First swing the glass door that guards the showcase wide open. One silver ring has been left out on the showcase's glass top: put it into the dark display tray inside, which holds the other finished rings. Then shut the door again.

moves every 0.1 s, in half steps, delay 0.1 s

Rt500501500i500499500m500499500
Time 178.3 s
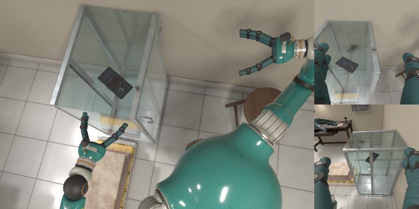C573 R559690348404524511512502599126t500425646i512574647m488574647e633748339 L436708293523533592597501475126t500575645i512426647m488426647e419702166

R486514503498496493500t500509500i500491500m500491500
R463532508495490485500t500512500i500488500m500488500
R443550509493486478500t500511500i500489500m500489500
R431564509493484472500t500508499i500490499m500490499
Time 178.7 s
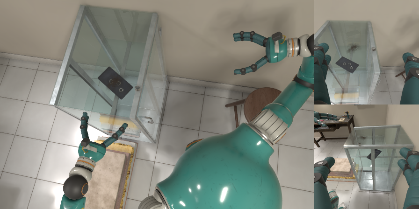C573 R551697350406534504505504600109t500436646i512562647m488562647e633746340 L437708293523533592597501475126t500575645i512426647m488426647e419702166

R424570508493484472500t500507500i500489500m500489500
R423570506493484472500t500506500i500489500m500489500
R423572501493484474500t500506500i500488500m500488500
R422572499494486476500t500507500i500489500m500489500
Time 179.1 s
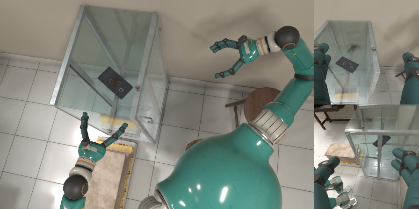C573 R535713350416553490494510599089t500444646i512550647m488550647e633737345 L437708293523533592597501475126t500575645i512426647m488426647e419702166

R423572495495488479500t500507500i500489500m500489500
R424572493495488479500t500508500i500488500m500488500
R425574489496490482500t500509500i500488500m500488500
R426574487497492484500t500509500i500488500m500488500e445480546
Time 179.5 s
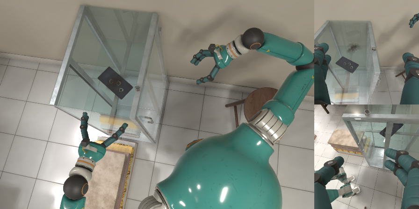C573 R518729349427565480487515598067t500452646i512537647m488537647e628724352 L436708293523533592597501476126t500575645i512426647m488426647e419702166

R427574484499494487500t500509500i500488500m500488500e426520550
R428576482498494489500t500509500i500495500m500495500e419538545
R430578476499496491500t500512500i500494500m500494500
R433578473500498494500t500512500
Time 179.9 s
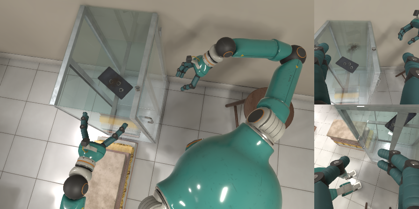C573 R503747345435572476485518597047t500463646i512527647m488527647e611731362 L436708293523533592597501475126t500575645i512426647m488426647e419702166

R438578473t500502500i500498500m500498500
R443582470503500499500t500507498i500492498m500492498
R449586466506502502500t500505500i500499500m500499500
R454586464506504507500t500509498i500495499m500495499
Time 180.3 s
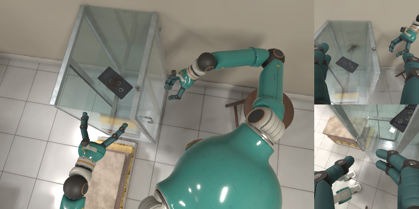C573 R492763339436573477484517597035t500470645i512522646m488522646e601740363 L436708293523533592597501475126t500575645i512426647m488426647e419702166

R465592462505506508500t500514497i500492498m500492498
R476596461508508514500t500501500i500503500m500503500
R491596460509508521500t500497501
R506596462510506525500
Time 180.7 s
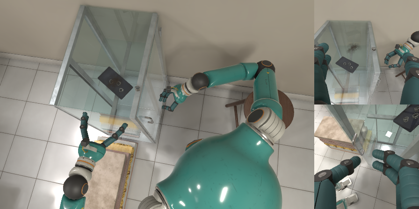C573 R485786330428567484488510599026t500478644i512521646m488521646e599760354 L436708293523533592597501475126t500575645i512426647m488426647e419702166

R511596466510500525500i500503501m500503501
R505596468510490525500
R491582473508482520500
R472560479502478511500
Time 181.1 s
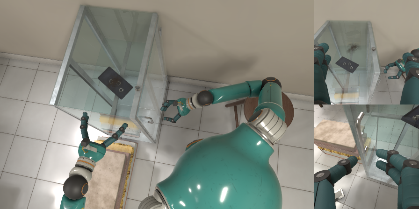C573 R486804323419556484482502598032t500475645i512524647m488524647e607770343 L437708293523533592597501475126t500575645i512426647m488426647e419702166

R470534489500484504500
R484514498
R498502499500498500500
hold
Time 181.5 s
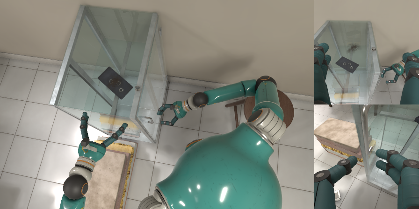C573 R481811321419553477473500596032t500475645i512524647m488524647e602770345 L437708293523533592597501475126t500575645i512426647m488426647e419702166

hold
R481502495
R454508487501500498500
R440510482
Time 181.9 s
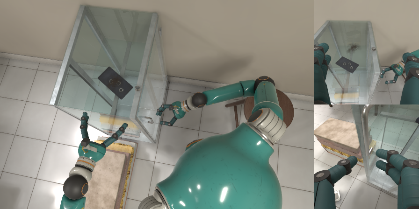C573 R477811319419554477472500596032t500475645i512524647m488524647e597773345 L437708293523533592597501475126t500575645i512426647m488426647e419702166

R444510484
R461506490
hold
R498500499
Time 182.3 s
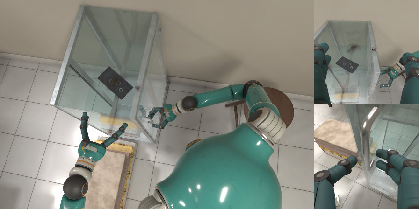C573 R468813317419554477472500596032t500475645i512524647m488524647e589777343 L436708293523533592597501475126t500575645i512426647m488426647e419702166

hold
Ri500499500m500499500
R500500500t500504500i500495500m500495500
hold
Rt500504500i500495500m500495500
Rt500504500i500495500m500495500
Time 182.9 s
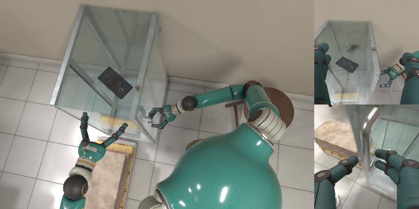C573 R468813317419554477473500596025t500478645i512521647m488521647e589777342 L436708293523533592597501475126t500575645i512426647m488426647e419702166

Rt500504501i500495500m500495500
Rt500504501i500495500m500495500
Rt500504500i500495500m500495500
Rt500506500i500495500m500495500
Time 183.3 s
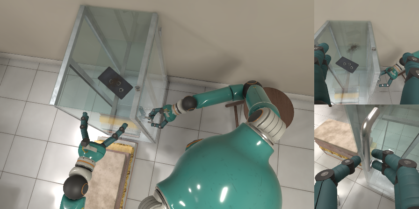C573 R468813317419554477473500596017t500482646i512516647m488516647e589777342 L437708293523533592597501475126t500575645i512426647m488426647e419702166

Rt500506500i500495500m500495500
Rt500505500i500495500m500499500
Rt500506500i500494500
Rt500506500i500494500
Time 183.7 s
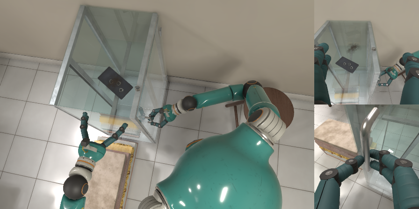C573 R468813317419554477473500596007t500488646i512511647m488513647e589777343 L437708293523533592597501475126t500575645i512426647m488426647e419702166

Rt500502499i500499499m500497499
Rt500509495i500493496m500489496
Rt500517490i500486493m500483493
Rt500522487i500482491m500480491
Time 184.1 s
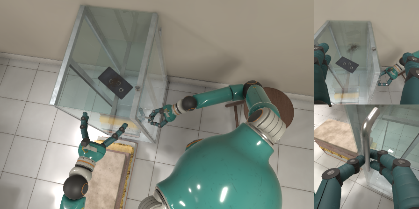C573 R468813317419554477472500596003t500490645i512508647m488512647e589777342 L436708293523533592597501475126t500575645i512426647m488426647e419702166

R507500498500498500500
R520500499m500480491
R539500497500496500500
R561500497500492500500
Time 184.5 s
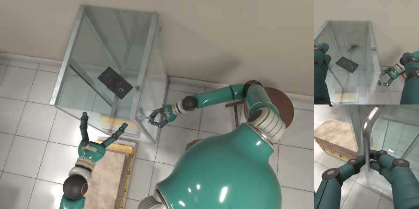C573 R471813316420554476471499596001t500491645i512507646m488512647e592775343 L436708293523533592597501475126t500575645i512426647m488426647e419702166

R584500497498490499500
R598500500498490499500
R605500505500490500500
R605500509500490500500e572402537
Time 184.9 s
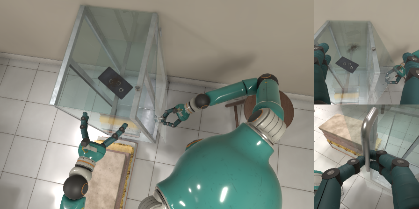C573 R491813316422555470464499593000t500491645i512506646m488512647e608763348 L436708293523533592597501475126t500575645i512426647m488426647e419702166

R586500510497492501500e547408534
R554500509e526438522
R530500505e511460517
R524498505500498500500e505464515
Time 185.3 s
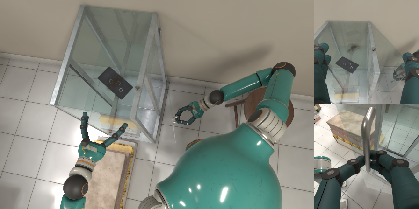C573 R504813318423554467461500592000t500491644i512506646m488512647e615751353 L437708293523533592597501475126t500575645i512426647m488426647e419702166

R526498505e503464514
R526500505e500462517
R525500501498498499500
R526500503e461430543
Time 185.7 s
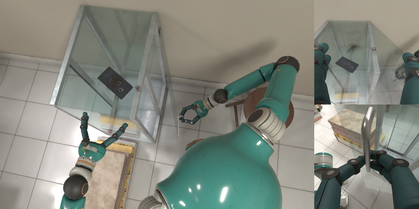C573 R510813319423554466459500591000t500492644i512506646m488512647e615740357 L437708293523533592597501475126t500575645i512426647m488426647e419702166

R528500506e444422548
R531500509t500519490m500478490e452430538
R531500509e476454519
R528500510
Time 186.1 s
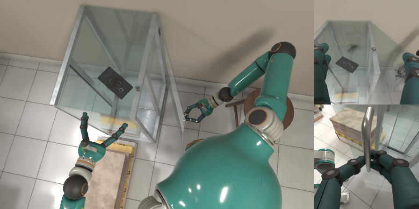C573 R517813321423554466459500591000t500492644i512506646m488513647e606726365 L436708293523533592597501475126t500575645i512426647m488426647e419702166

R528500510
R528500510500498500500
R532500512
R555502525
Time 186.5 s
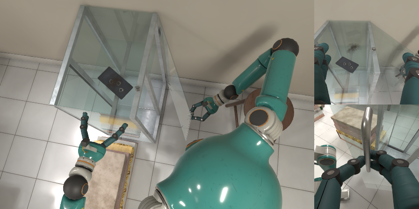C573 R522813323424554465458500591000t500492644i512506646m488512647e607722365 L436708293523533592597501475126t500575645i512426647m488426647e419702166

R582500539
R597500549500502500500e542458479
R596500552500504500500i500487493e553466471
R590500557498506499500e544472474
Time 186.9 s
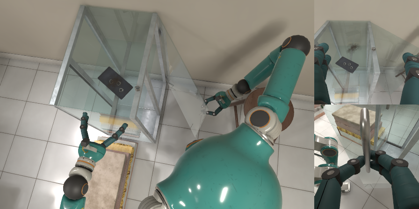C573 R540812331423554466459499591000t500492644i512504645m488512647e613714363 L437708293523533592597501475126t500575645i512426647m488426647e419702166

R588502562498506499500e543478475
R585502565500506500500i500490495e539486474
R583502569500508500500e532492478
R580502572500510500500i500493496e523494483
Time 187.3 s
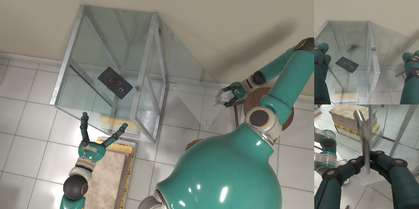C573 R561812346421554470464500593000t500493644i512501644m488511646e624709355 L437707293523533592597501475126t500575645i512426647m488426647e419702166

R575502575498512499500e512502492
R571502579498514499500
R568502581500516500500i500490494
R565502584500516500500
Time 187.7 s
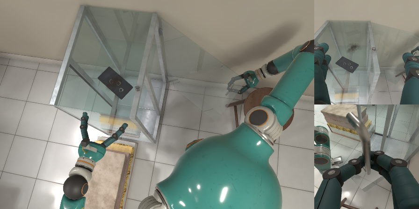C573 R575812361419554476472500596000t500494644i512501643m488511646e626709354 L436708293523533592597501475126t500575645i512426647m488426647e419702166

R560502586498518499500
R554502584499518497500
R548504577501518498500
R537504561500516500500t500515492m500478490
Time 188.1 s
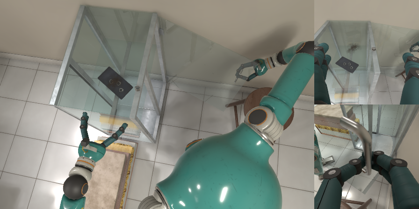C573 R588812382417554488486499599000t500495643i512501643m488511647e624715356 L436708293523533592597501475126t500575645i512426647m488426647e419702166

R527504542498512499500
R517504523499508497500
Rt500518490i500490495m500478489
hold
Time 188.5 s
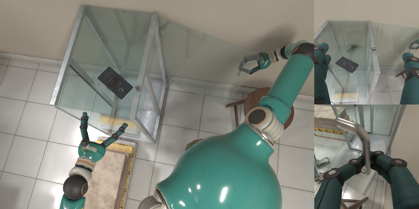C573 R591812388416553490489500599000t500493645i512500643m488510647e623718357 L436708293523533592597501475126t500575645i512426647m488426647e419702166

hold
Rt500510495i500495497m500489495
R508504501t500499500i500500499m500499500
Rt500498500i500502500m500502500
Rt500497500i500503500m500503500
Rt500497499i500504499m500504499
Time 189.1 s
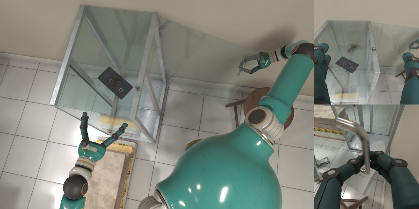C573 R591812389416553492490500599000t500490646i512502644m488512647e623718357 L436708293523533592597501475126t500575645i512426647m488426647e419702166

Rt500493499i500510500m500507499
Rt500488499i500517501m500509499
Rt500487500i500519502m500506500
Rt500489500i500512502
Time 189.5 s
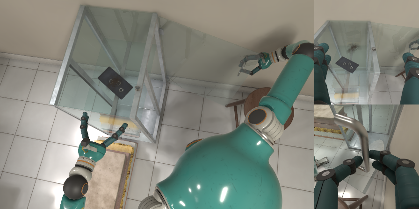C573 R592812389416554492491500600017t500482645i512514644m488519646e623718356 L437708293523533592597501475126t500575645i512426647m488426647e419702166

Rt500495500i500504501
Rt500501501i500499501
R499500502t500503501
hold
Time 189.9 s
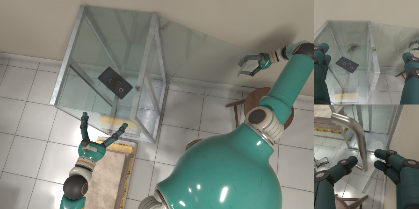C573 R592812388416554493491500600028t500476645i512521646m488521647e623718356 L437708293523533592597501475126t500575645i512426647m488426647e419702166

Rt500502500
R511500498
R534500494
R558500487
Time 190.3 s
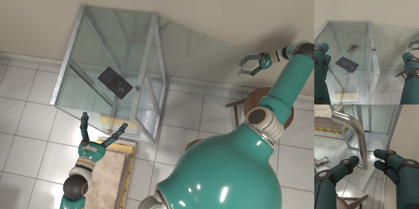C573 R594812388416554493491500600025t500478646i512520646m488521647e623718356 L436708293523533592597501475126t500575645i512426647m488426647e419702166

R576502485
R582502473501506503500
R579500454500514506500
R559500432501522509500
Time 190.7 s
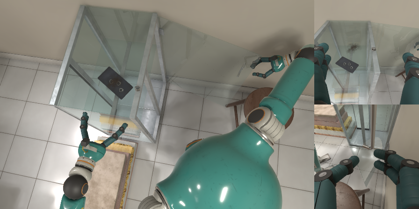C573 R610812383415553495494499600025t500478646i512520646m488521647e626722354 L436708293523533592597501475126t500575645i512426647m488426647e419702166

R529504415502528511500
R502506407504530512500
R482508406502528511500
R472508413500524511500
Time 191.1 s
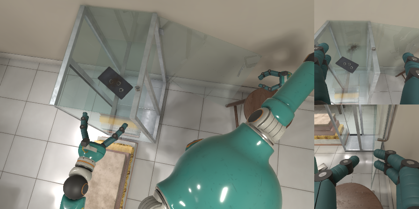C573 R614813365412546514515498599025t500478646i512520646m488521647e633720348 L437708293523533592597501475126t500575645i512426647m488426647e419702166

R470506425501520509500
R476504449502514507500
R489502477
hold
